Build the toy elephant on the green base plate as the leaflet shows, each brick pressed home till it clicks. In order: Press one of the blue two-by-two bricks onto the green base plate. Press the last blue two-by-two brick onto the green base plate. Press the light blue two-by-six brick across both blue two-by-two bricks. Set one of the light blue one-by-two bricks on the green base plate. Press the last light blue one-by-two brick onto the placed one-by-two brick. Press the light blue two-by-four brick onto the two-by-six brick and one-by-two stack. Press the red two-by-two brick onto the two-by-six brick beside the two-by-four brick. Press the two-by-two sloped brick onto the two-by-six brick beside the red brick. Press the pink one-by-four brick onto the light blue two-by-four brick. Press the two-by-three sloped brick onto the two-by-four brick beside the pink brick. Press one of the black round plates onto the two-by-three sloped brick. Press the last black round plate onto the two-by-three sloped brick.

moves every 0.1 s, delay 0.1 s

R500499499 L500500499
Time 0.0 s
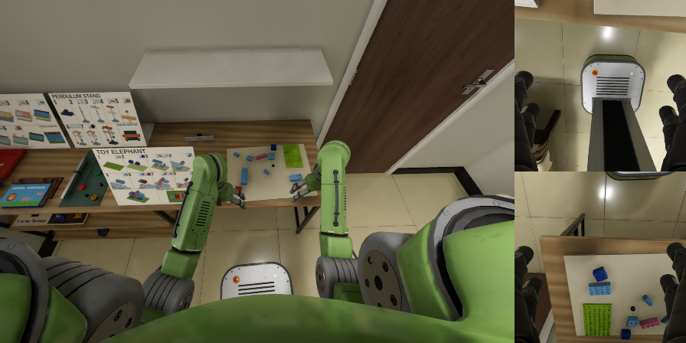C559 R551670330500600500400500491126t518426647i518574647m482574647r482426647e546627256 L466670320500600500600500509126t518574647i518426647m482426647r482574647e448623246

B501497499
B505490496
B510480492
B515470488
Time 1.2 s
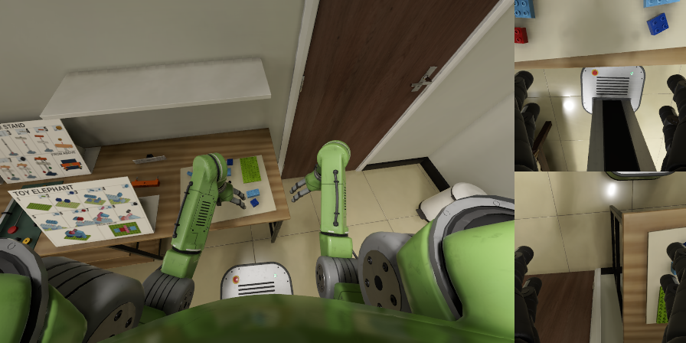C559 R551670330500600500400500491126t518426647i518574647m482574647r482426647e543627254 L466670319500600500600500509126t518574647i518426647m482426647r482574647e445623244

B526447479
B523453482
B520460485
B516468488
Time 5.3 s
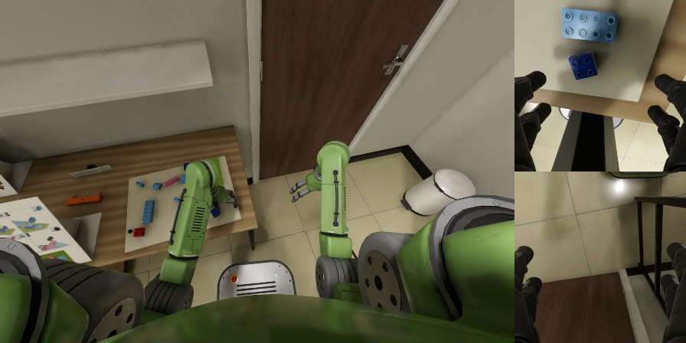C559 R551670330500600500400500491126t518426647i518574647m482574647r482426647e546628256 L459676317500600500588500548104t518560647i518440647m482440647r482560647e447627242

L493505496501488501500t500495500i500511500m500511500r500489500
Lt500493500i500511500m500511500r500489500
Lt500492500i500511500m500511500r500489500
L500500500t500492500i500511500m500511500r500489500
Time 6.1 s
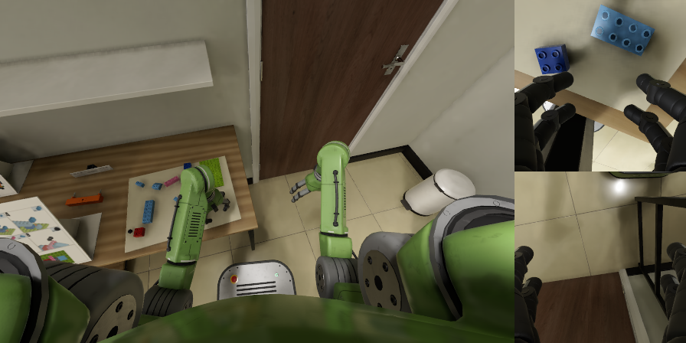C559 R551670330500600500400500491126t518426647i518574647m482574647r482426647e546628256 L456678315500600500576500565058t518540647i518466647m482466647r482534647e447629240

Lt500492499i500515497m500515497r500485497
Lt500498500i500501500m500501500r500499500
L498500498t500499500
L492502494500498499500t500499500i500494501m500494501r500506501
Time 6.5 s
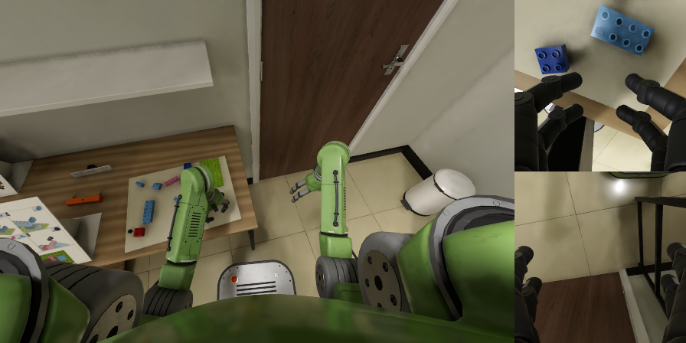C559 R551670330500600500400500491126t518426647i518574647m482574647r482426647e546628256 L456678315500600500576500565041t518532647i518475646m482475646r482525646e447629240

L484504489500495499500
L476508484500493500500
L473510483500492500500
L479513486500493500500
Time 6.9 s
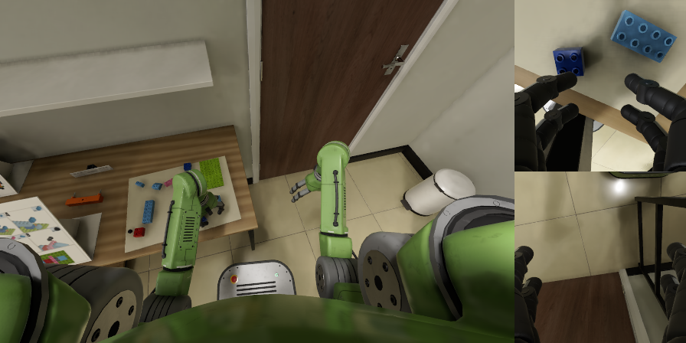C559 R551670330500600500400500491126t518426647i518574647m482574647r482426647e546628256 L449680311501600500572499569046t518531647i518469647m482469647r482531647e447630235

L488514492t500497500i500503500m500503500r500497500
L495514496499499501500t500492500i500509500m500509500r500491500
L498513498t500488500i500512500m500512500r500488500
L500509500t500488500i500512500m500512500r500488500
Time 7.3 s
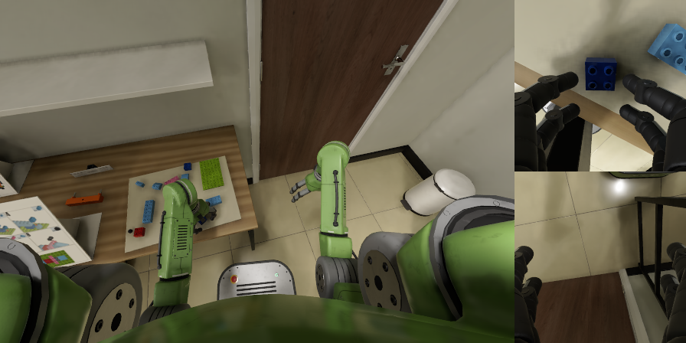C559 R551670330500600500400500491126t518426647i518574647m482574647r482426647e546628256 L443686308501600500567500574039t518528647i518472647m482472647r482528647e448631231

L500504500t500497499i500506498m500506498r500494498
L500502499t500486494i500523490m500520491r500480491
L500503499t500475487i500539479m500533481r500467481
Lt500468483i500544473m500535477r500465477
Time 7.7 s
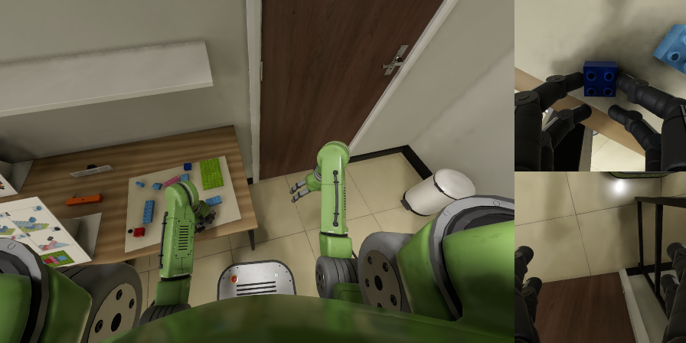C559 R551670330500600500400500491126t518426647i518574647m482574647r482426647e546628256 L443689308500600500567500574027t518521646i518479646m482487644r482513644e448632231

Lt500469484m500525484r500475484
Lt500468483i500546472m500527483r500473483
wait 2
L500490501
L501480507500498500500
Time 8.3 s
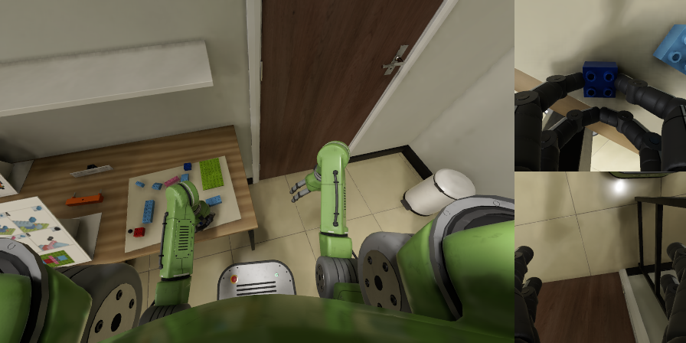C559 R551670330500600500400500491126t518426647i518574647m482574647r482426647e546628256 L443689308500600500567500574025t518520645i518479646m482495641r482505641e448632231

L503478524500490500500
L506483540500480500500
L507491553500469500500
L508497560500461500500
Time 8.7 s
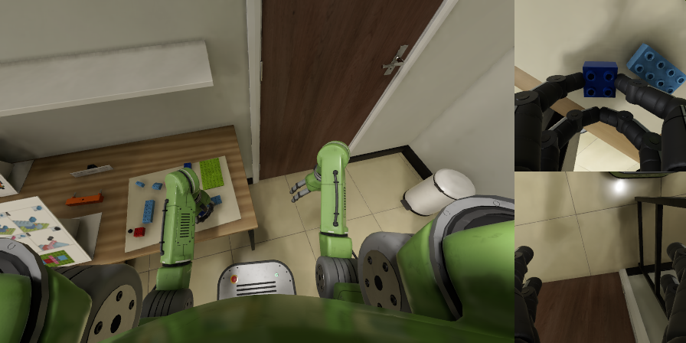C559 R551670330500600500400500491126t518426647i518574647m482574647r482426647e546628256 L445681320500600500551500586025t518520646i518479646m482495641r482505641e447631248

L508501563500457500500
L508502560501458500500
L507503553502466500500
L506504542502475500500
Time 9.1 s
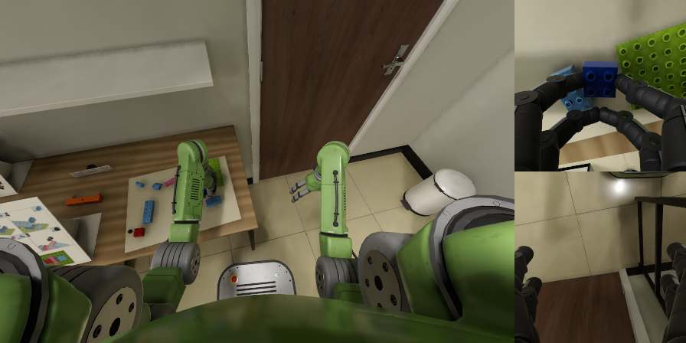C559 R551670330500600500400500491126t518426647i518574647m482574647r482426647e546628255 L448682346500600499493501600025t518520646i518479646m482495641r482505641e448631272

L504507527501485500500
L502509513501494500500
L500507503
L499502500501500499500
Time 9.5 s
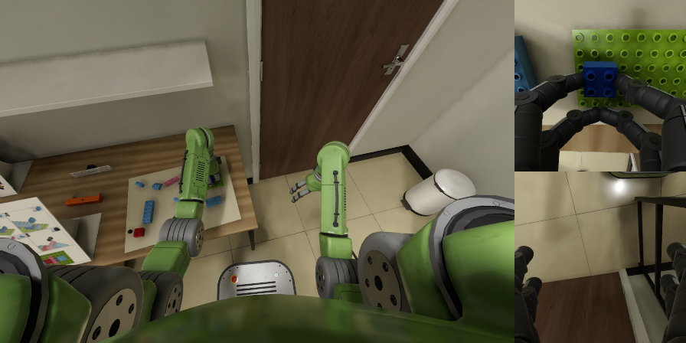C559 R551670330500600500400500491126t518426647i518574647m482574647r482426647e546628255 L449685356500600499475501597025t518520646i518479646m482495641r482505641e448630280

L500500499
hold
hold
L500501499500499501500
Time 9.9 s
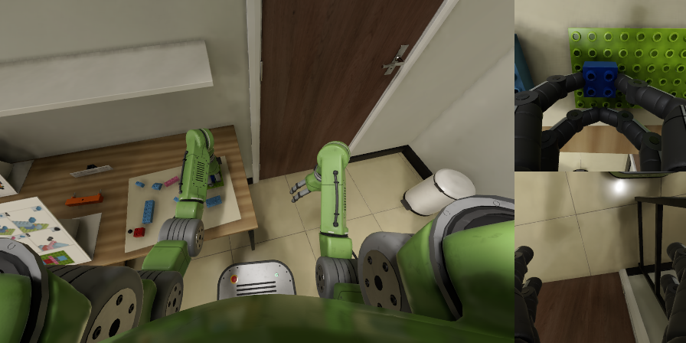C559 R551670330500600500400500491126t518426647i518574647m482574647r482426647e546628256 L449685356501600500475500597025t518520646i518479646m482495641r482505641e448630280

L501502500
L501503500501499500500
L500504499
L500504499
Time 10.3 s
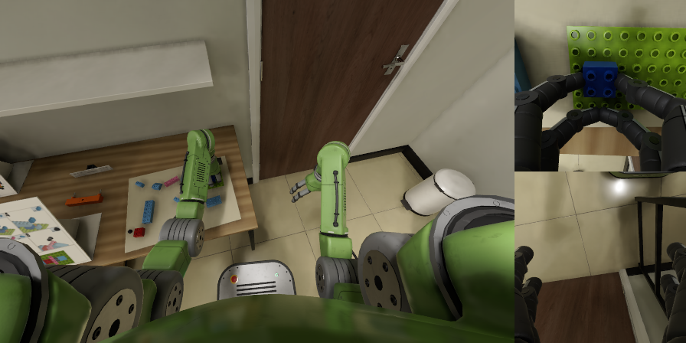C559 R551670330500600500400500491126t518426647i518574647m482574647r482426647e546628256 L450686357500600500474500596025t518520646i518479646m482495641r482505641e448630280

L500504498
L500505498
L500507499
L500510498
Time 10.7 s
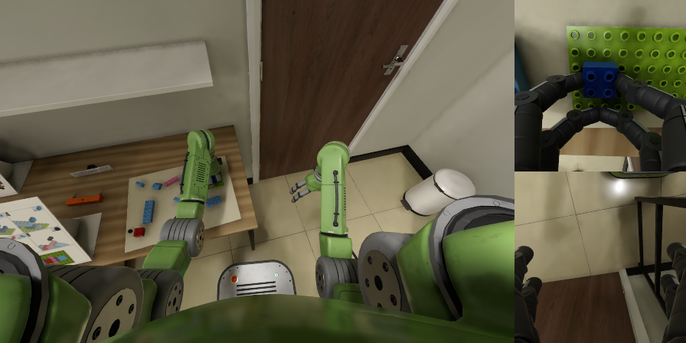C559 R551670330500600500400500491126t518426647i518574647m482574647r482426647e546628256 L449687357500600501473499596024t518519645i518479645m482495641r482505641e448631280

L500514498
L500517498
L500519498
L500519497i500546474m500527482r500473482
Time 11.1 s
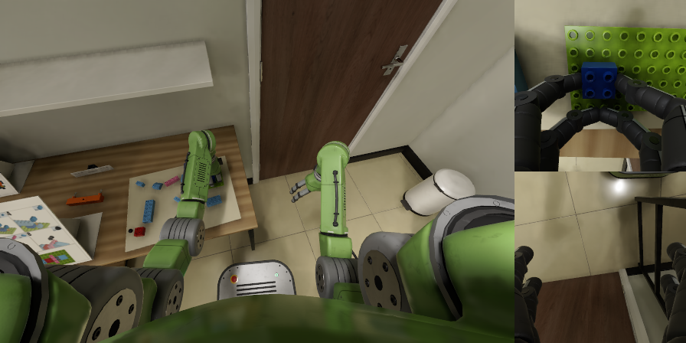C559 R550670331500600500400500491126t518426647i518574647m482574647r482426647e545628257 L449687359499600501473498596024t518518645i518478645m482495641r482505641e448631282

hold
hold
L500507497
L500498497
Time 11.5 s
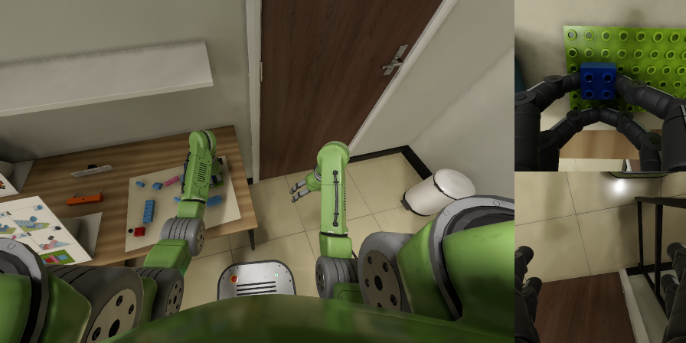C559 R551670331500600500400500491126t518426647i518574647m482574647r482426647e545628257 L449687359498600501473498596024t518518644i518478645m482495641r482505641e448631282

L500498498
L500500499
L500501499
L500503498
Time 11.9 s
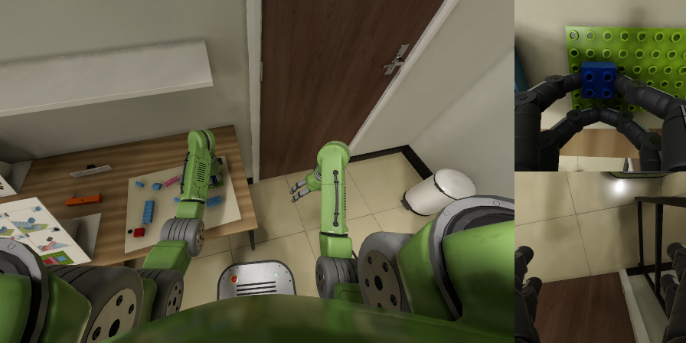C559 R551670330500600500400500491126t518426647i518574647m482574647r482426647e546628256 L450687357500600500473500596024t518518645i518478645m482495641r482505641e448631280

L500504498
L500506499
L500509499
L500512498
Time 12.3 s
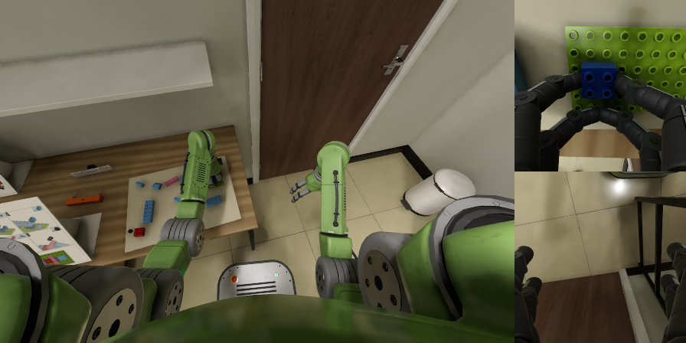C559 R551670330500600500400500491126t518426647i518574647m482574647r482426647e546628256 L450688358500600501473499596024t518518645i518478645m482495641r482505641e448631280

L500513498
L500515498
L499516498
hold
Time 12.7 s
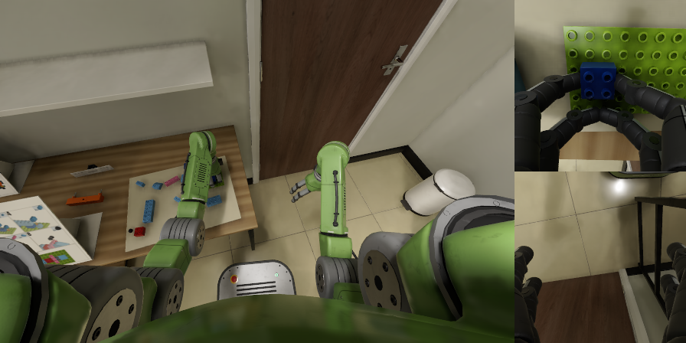C559 R551670331500600500400500491126t518426647i518574647m482574647r482426647e545628257 L449688359499600501473498596024t519518644i518477645m482495641r482505641e448631282

hold
L499511497t500477490i500538483m500521487r500479487
L499506497t500492497i500514496m500508496r500492496
L499505498t500501500i500500501m500500501r500500501
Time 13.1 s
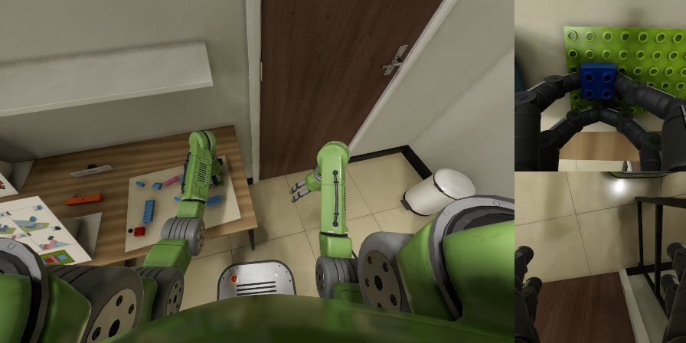C559 R551670331500600500400500491126t518426647i518574647m482574647r482426647e545628257 L449688358499600501473499596025t519518644i518477645m482495641r482505641e448631282

L500505498i500499500m500499500r500501500
L500504497t500502500i500499501m500499500r500501500
L500503497t500502500i500498501m500499499r500501499
L499502498t500506501i500494501m500492501r500508501
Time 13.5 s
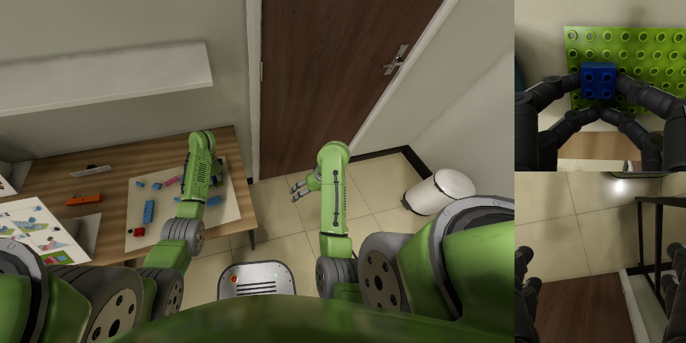C559 R551670330500600500400500491126t518426647i518574647m482574647r482426647e546628256 L450688357500600500473499596028t519520644i518476645m482493642r482507642e448631280

L499500498t500510502i500490502m500484503r500516503
L499494498t500512502i500489502m500483504r500517504
L498486499t500506501i500488502m500487503r500513503
L489479506500501500500t500499501i500495501m500492502r500508502
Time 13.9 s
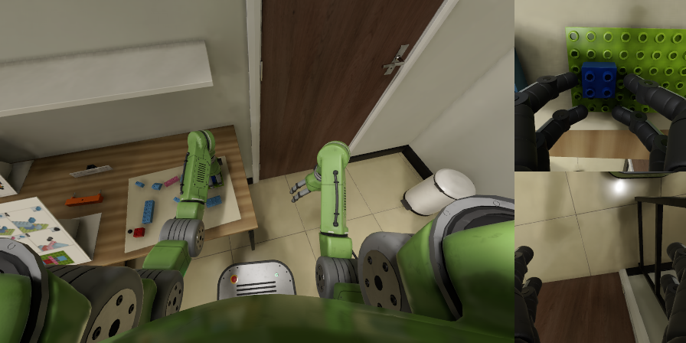C559 R551670330500600500400500491126t518426647i518574647m482574647r482426647e546628255 L449687357500600500473500596047t519531646i518468646m482477645r482523645e448631279

L477479513500502500500t500498500i500503500
L462484522500503500500t500497500
L451491529500505500500i500505500
L448495531500506500500t500498500m500503500r500497500
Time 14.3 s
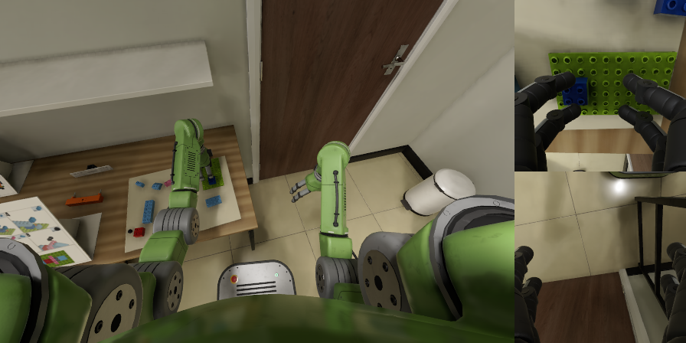C559 R551670330500600500400500491126t518426647i518574647m482574647r482426647e546628256 L437679364500600500477500597045t519529646i518468647m482472646r482528646e445626286

L451497529500505500500t500494499i500508498m500509498r500491498
L462498522501503501500t500501500i500502500m500499500r500501500
L474498514501502501500
L487498506t500503501i500498501
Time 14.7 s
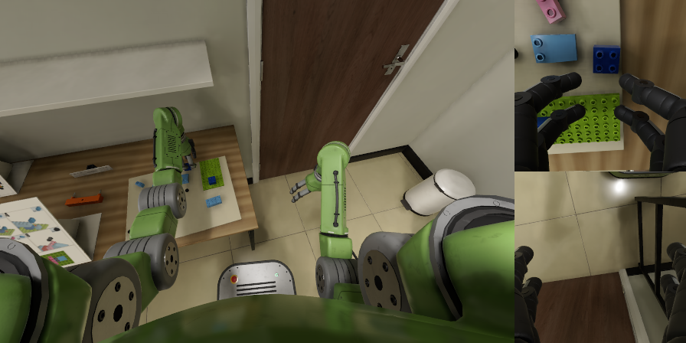C559 R551670330500600500400500491126t518426647i518574647m482574647r482426647e546628255 L419679375500600499483501599038t519527646i518473646m482475646r482525646e436617298

L496498502
hold
hold
hold
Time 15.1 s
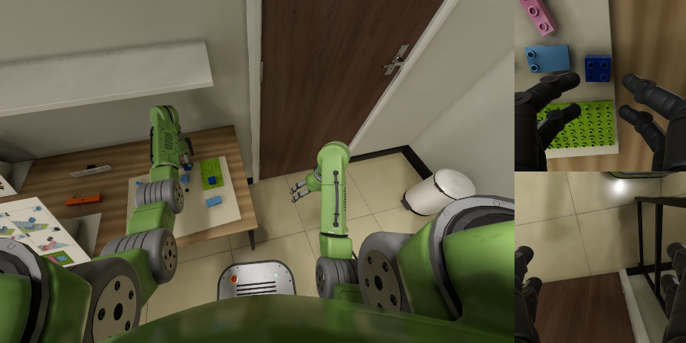C559 R551670330500600500400500491126t518426647i518574647m482574647r482426647e546628255 L417678376500600500484500599040t519529647i518472647m482472646r482528646e434616301

hold
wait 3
L502507497
L503515496
L503517496
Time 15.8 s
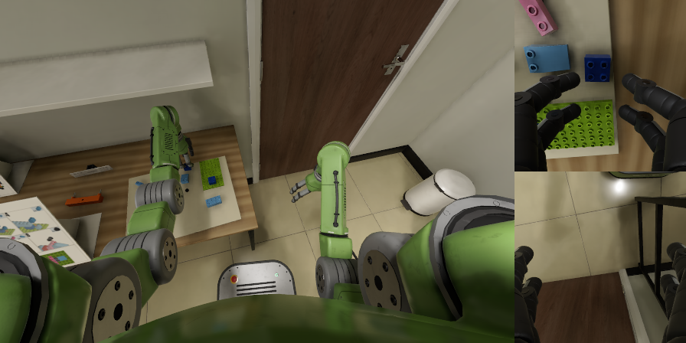C559 R551670330500600500400500491126t518426647i518574647m482574647r482426647e546628255 L418680376500600500484500599040t519529647i518472647m482472646r482528646e435617300

L501515498t500497500i500503500m500502500r500498500
L500513499t500491500i500508500m500508500r500492500
L500512499t500487500i500512500m500511500r500489500
L500507499t500489500i500511500m500511500r500489500
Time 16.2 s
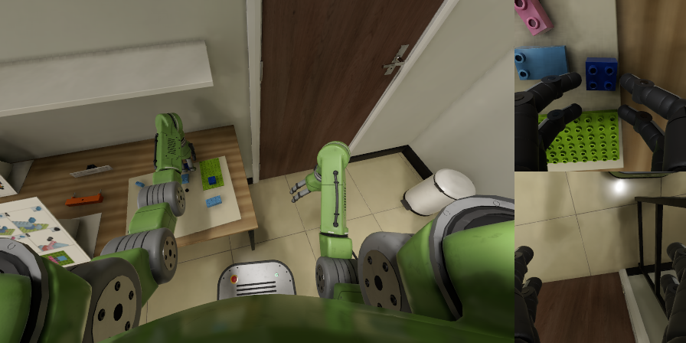C559 R551670330500600500400500491126t518426647i518574647m482574647r482426647e546628255 L418686375500600500484500599034t519525647i518475647m482474646r482526646e435618300

L500504498t500494497i500508497m500506498r500494498
L500504498t500482491i500527487m500521490r500479490
Lt500471484i500542476m500533480r500467480
Lt500467482i500545472m500532479r500468479
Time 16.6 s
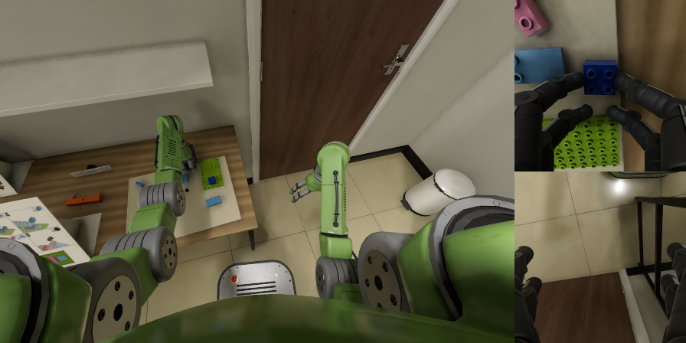C559 R551670330500600500400500491126t518426647i518574647m482574647r482426647e546628256 L418688376500600500484500599025t519520646i518479646m482494641r482506641e434618301

Lt500466482i500546472m500526483r500474483
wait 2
L503494497
L507486497500499500500
L519483497501498500500
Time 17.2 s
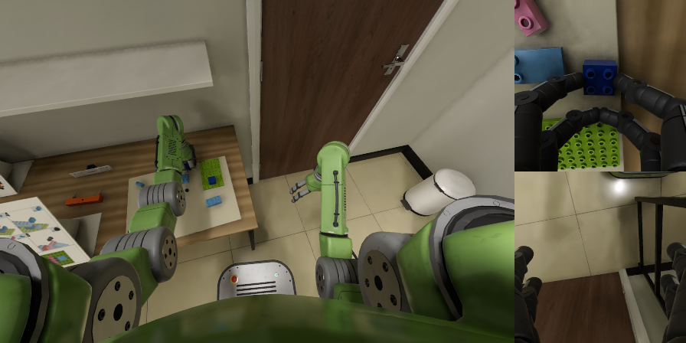C559 R551670330500600500400500491126t518426647i518574647m482574647r482426647e546628255 L419687375500600500484500599024t519519646i518479646m482495640r482505640e435619299

L534486494500496500500
L545491493500495500500
L547494493500494500500
L542498494499495499500
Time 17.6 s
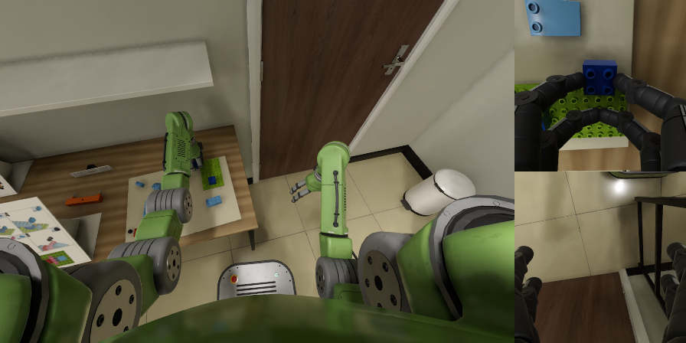C559 R551670330500600500400500491126t518426647i518574647m482574647r482426647e546628255 L431682374499600501479499598024t519519646i518479646m482495640r482505640e441621297

L533500495499497499500
L520504497
L509508498500499500500
L503506499
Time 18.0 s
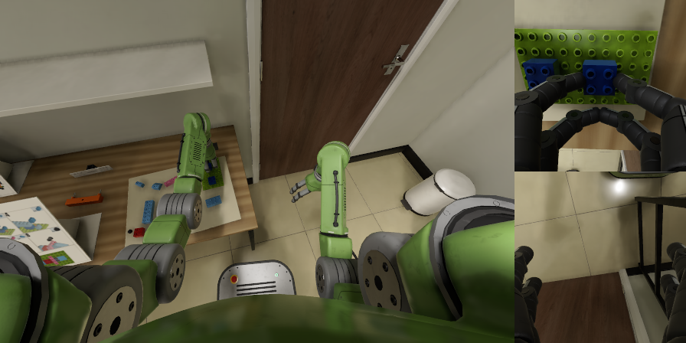C559 R551670330500600500400500491126t518426647i518574647m482574647r482426647e546628255 L445683372500600500474500596024t519519646i518479646m482495640r482505640e447623295

hold
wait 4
L499499499
hold
hold
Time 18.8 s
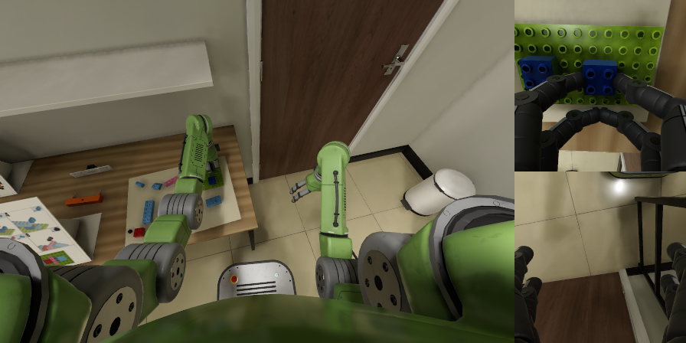C559 R551670330500600500400500491126t518426647i518574647m482574647r482426647e546628255 L446684372500600500473500596024t519519646i518479646m482495640r482505640e447623295

hold
L499502499
L499504499
L500504499
L501502499
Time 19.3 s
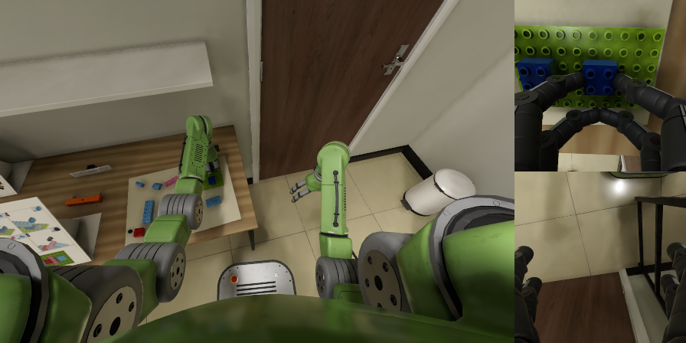C559 R551670330500600500400500491126t518426647i518574647m482574647r482426647e546628255 L445686372500600500473500596024t519519646i518479646m482495640r482505640e447623295

L500502499
L500504499
L500507499
L500510498
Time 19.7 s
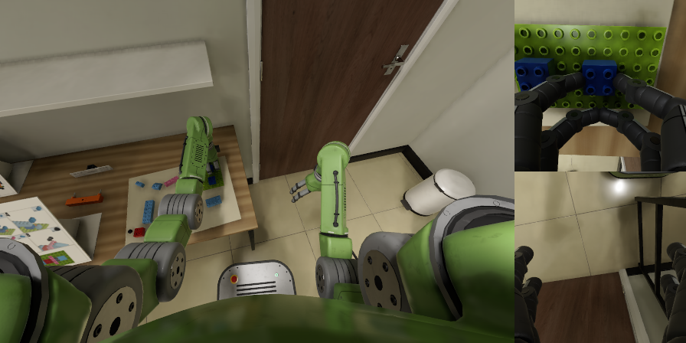C559 R551670330500600500400500491126t518426647i518574647m482574647r482426647e546628256 L445686373500600500473500596024t519519646i518478646m482495640r482505640e447623295

L500513498
L500514498
hold
hold
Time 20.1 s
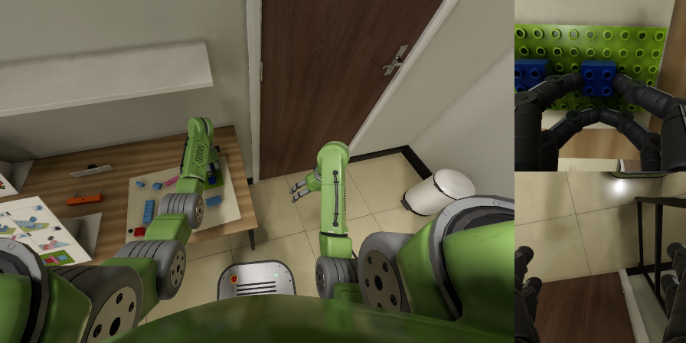C559 R551670331500600500400500491126t518426647i518574647m482574647r482426647e546628257 L445687374499600501473499596024t519518645i518478645m482495640r482505640e447623297

hold
L500509497t500475488i500538482m500520488r500480488
L500505497t500491497i500514496m500507497r500493497
L500504498t500501500i500500501m500500501r500500501
